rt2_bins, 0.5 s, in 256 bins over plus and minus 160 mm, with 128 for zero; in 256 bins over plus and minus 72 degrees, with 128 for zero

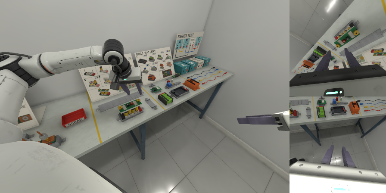R 557 -226 183, 45 36 -82, 63 -77 0, 36. L 498 282 191, 43 4 -90, -37 92 -13, 58. Base. Head 27 40. Camera 146 39 515, 68 35 -64, 46 -89 0

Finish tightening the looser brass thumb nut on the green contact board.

0 128 128 128 128 128 128 184 128 128 128 128 128 128 134 128 128 128 128 128
